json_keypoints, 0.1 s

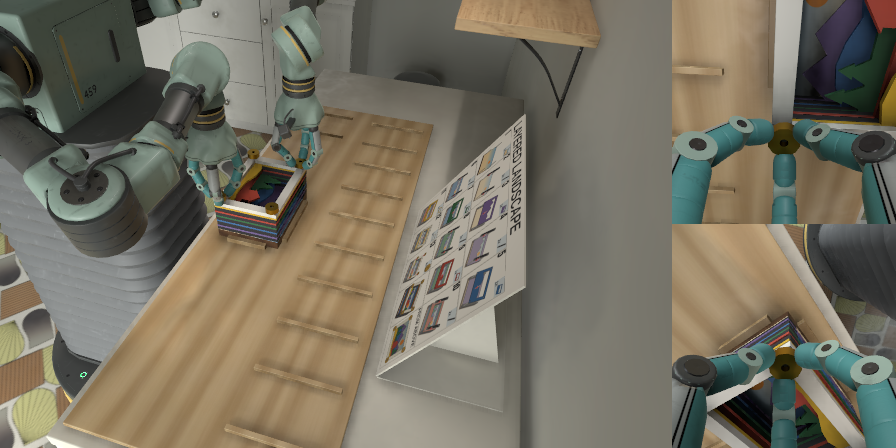R 377 -98 933, 0 0 -100, -42 91 0, 18, tips 0 -16 146, 15 9 146, -15 9 146. L 483 56 934, 0 0 -100, -84 -54 0, 19, tips 0 16 146, 15 -9 146, -16 -9 146. Base. Camera 770 -735 1499, -19 73 -66, 96 28 3
{"right": {"points": [377.1, -97.4, 1052.7, 385.0, -115.0, 932.7, 368.9, -80.1, 932.7], "thumb": [0.0, -16.2, 146.5], "index": [15.0, 9.1, 146.3], "middle": [-15.4, 9.0, 146.4]}, "left": {"points": [482.8, 56.1, 1053.6, 467.0, 45.5, 933.6, 499.4, 66.4, 933.7], "thumb": [0.0, 16.4, 146.5], "index": [15.0, -8.8, 146.2], "middle": [-15.9, -8.7, 145.8]}, "base": [0.0, 0.0, 0.000]}

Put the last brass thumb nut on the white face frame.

{"right": {"points": [375.5, -97.0, 1053.4, 371.8, -108.4, 933.4, 379.0, -86.3, 933.3], "thumb": [0.0, -6.5, 142.2], "index": [0.4, 3.5, 139.3], "middle": [-0.8, -0.3, 137.5]}, "left": {"points": [482.8, 56.9, 1054.3, 471.1, 58.0, 934.3, 494.7, 55.0, 934.3], "thumb": [0.0, 6.3, 142.0], "index": [3.1, -0.8, 139.4], "middle": [-3.6, -2.0, 139.4]}}
